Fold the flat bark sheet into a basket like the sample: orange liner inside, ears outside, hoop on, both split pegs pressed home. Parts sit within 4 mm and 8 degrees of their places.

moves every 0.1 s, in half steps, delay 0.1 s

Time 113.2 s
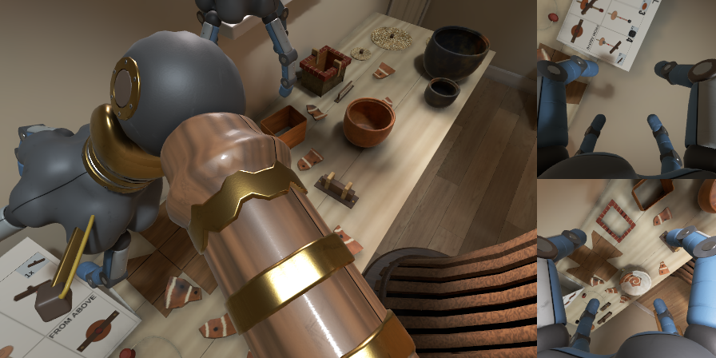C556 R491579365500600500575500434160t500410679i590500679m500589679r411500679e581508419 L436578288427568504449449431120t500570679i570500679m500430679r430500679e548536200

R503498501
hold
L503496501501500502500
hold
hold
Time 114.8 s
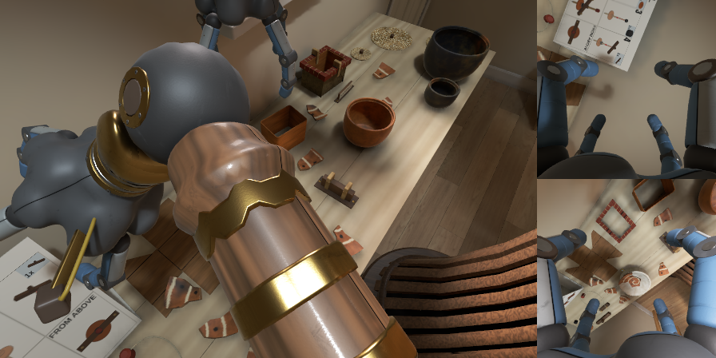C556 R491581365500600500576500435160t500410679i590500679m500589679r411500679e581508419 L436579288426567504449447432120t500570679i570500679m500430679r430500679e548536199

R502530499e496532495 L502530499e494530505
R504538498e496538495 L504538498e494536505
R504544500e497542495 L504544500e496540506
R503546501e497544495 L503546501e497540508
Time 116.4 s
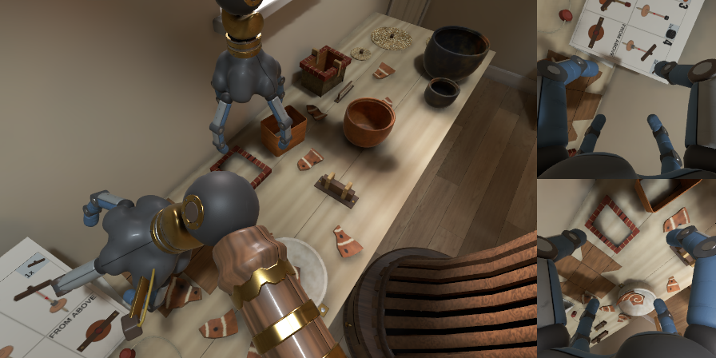C556 R491617365500600500576500435160t500410679i590500679m500589679r411500679e581543419 L436615288426567504449447432120t500570679i570500679m500430679r430500679e548570199

R503540501e496542497 L504540500e495540504
R503540501e496542497 L503540501e495540507
R504542498e496542495 L502542499e495540507
R502540499e496542495 L502540499e496540506
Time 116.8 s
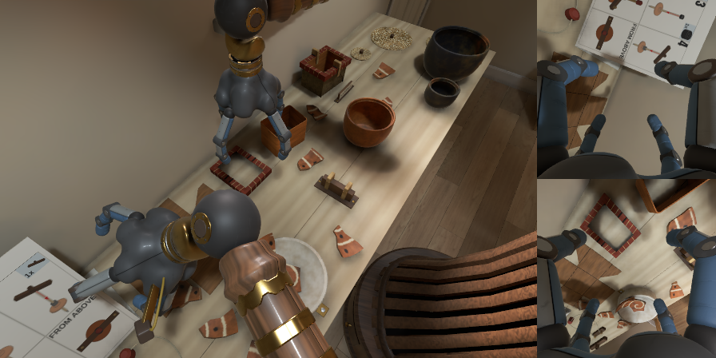C556 R491626365500600500576500435160t500410679i590500679m500589679r411500679e581552419 L436624288426567504449447432120t500570679i570500679m500430679r430500679e548580199

R503540501e496542495 L503540501e496540506
R503538501e496540497 L503538501e494538505
R502540499e496542497 L503538501e494538505
R502540499e496542495 L502538499e495540504
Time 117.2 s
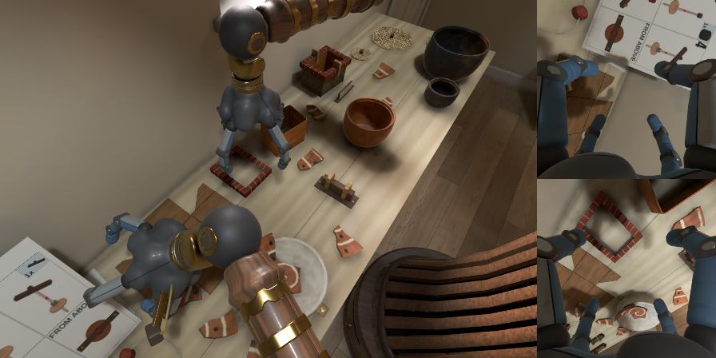C556 R491635365500600500576500435160t500410679i590500679m500589679r411500679e581561419 L436634288426567504449447432120t500570679i570500679m500430679r430500679e548589199

R503540501e496542497 L502540499e496540506
R503538501e496540497 L503540501e495540504
R502540499e496542497 L503540501e495540504
R502538499e496542497 L502536499e495540504
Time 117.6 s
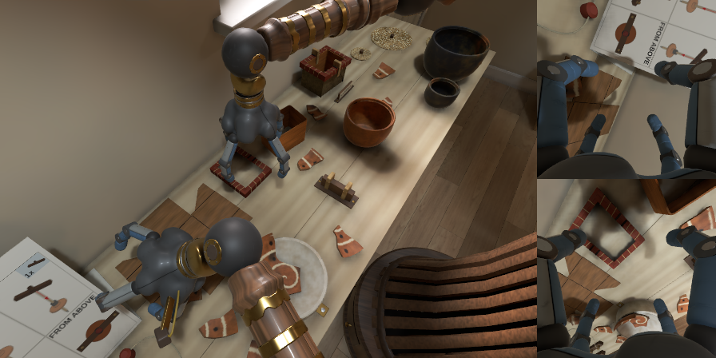C556 R491645365500600500576500435160t500410679i590500679m500589679r411500679e581571419 L436643288426567504449447432120t500570679i570500679m500430679r430500679e548598199

R503532501e496538497 L502530499e493538504
R503522501e496530500 L504522500e493530504
R502514499e496520497 L504514500e494518505
R502506499 L502506499
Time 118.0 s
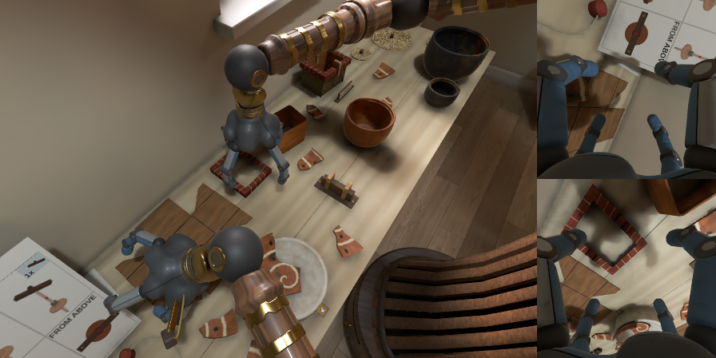C556 R491651365500600500576500435160t500410679i590500679m500589679r411500679e581579419 L436649288426567504449447432120t500570679i570500679m500430679r430500679e548607199

hold
hold
hold
hold
R483516515 L504516500
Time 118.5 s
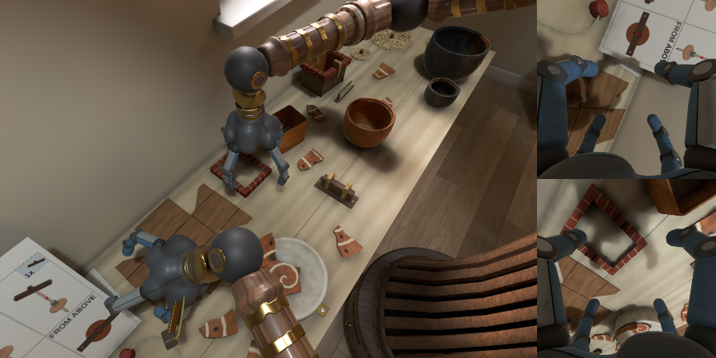C556 R491652365500600500576500435160t500410679i590500679m500589679r411500679e581580419 L436650288426567504449447432120t500570679i570500679m500430679r430500679e548608199

R462534532 L507532501
R456540537498500501500 L505536502
R458540536 L504532500
R469540528 L506526499
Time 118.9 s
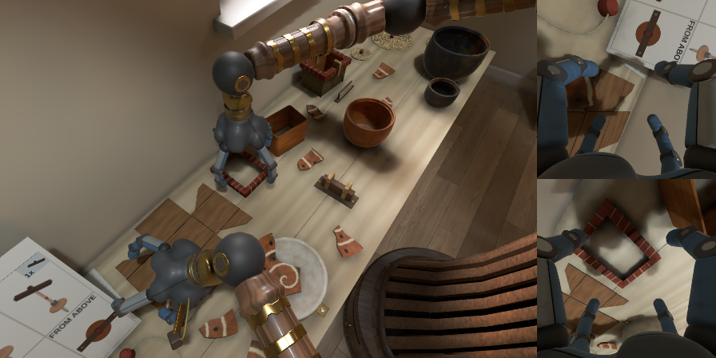C556 R483659371501600499576499435160t500410679i590500679m500589679r411500679e578580416 L436657288426567504449447432120t500570679i570500679m500430679r430500679e549609200

R482542518 L504522500
R493542508 L503520501
R499542503 L503518501
R501532502 L503514501
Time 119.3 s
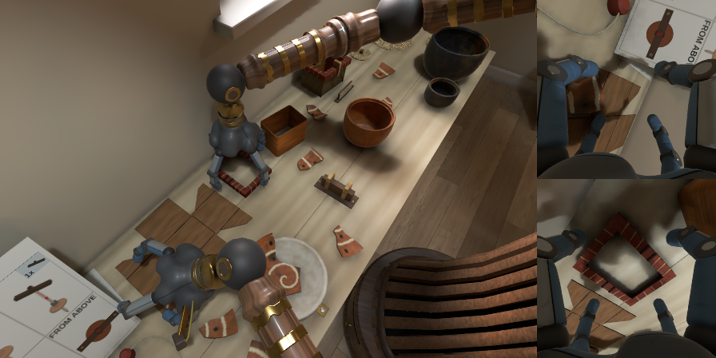C556 R479668374500600499576499435160t500410679i590500679m500589679r411500679e576582412 L437662288426567504449447432120t500570679i570500679m500430679r430500679e551611201

R503522501 L503508501
hold
R504502498
Re492492497
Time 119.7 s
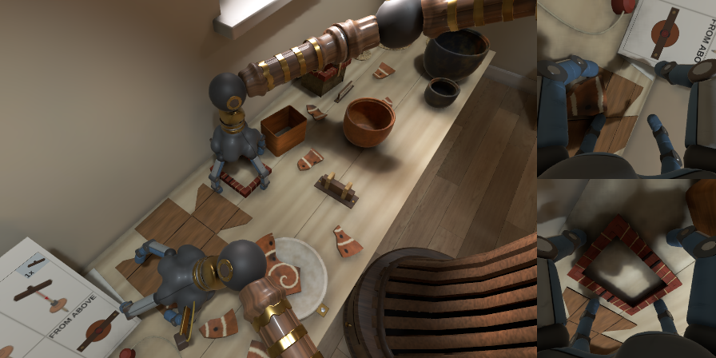C556 R479673375500600499576500435160t500410679i590500679m500589679r411500679e576584410 L437664288426567504449447432120t500570679i570500679m500430679r430500679e552612201

hold
L502498499
R503498501t500505500i497500500m500497500r503500500 Lt500497500i497500500m500503500r503500500
Rt500511500i491500500m500491500r509500500 L502500499t500492500i492500500m500508500r508500500
Rt500513500i488500500m500488500r512500500 L503502501t500488500i488500500m500512500r512500500
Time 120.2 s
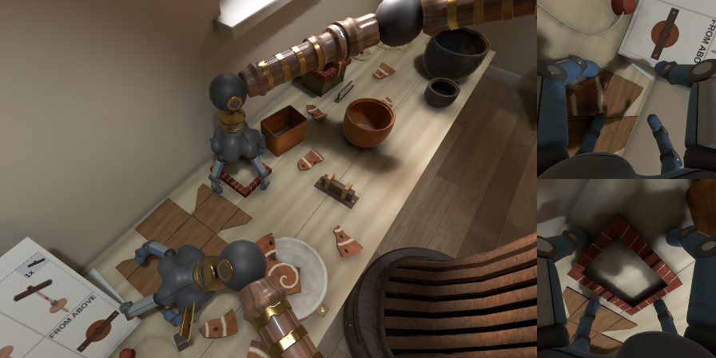C556 R479673375500600499576500435159t500411679i589500679m500589679r411500679e576583411 L437664288426567504449447432119t500569679i569500679m500431679r431500679e552612201

Ri488500500m500488500r512500500 L503502501t500497500i495500500m500505500r505500500
Rt500501500i488500500m500495500r512500500 L503502501t500499500i499500500
Rt500492500i488500500m500500501r512500500 L502502499t500497500i501500500m500503500r503500500
Ri488500500m500501500r512500500 Lt500494499i493499499m500507499r507500499
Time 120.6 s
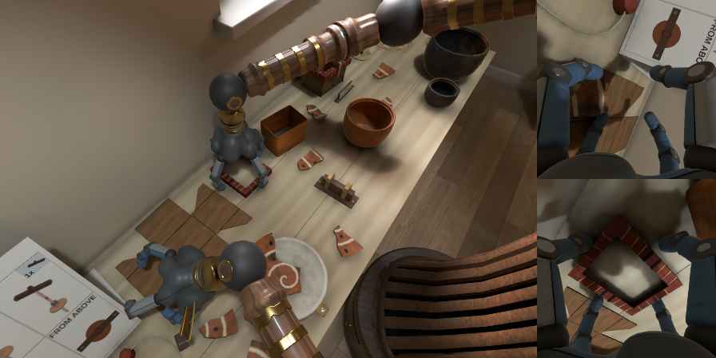C556 R479673375500600499576500435141t500420679i575500679m500581679r425500679e576583411 L437664288426567504449447432103t500562679i562501679m500439679r439500679e552612201

Ri488500500m500501500r512500500 Lt500491498i487499498m500513498r513500498
Ri488500500r512500500 Lt500490498i483499497m500516497r515500497
Rt500508500i497500500m500495500r503500500 L504494498i485499497m501514497r510500498
Rt500513500i491500499m500489500r509500499 L505490496t500505501i498498500m502500500r493500501
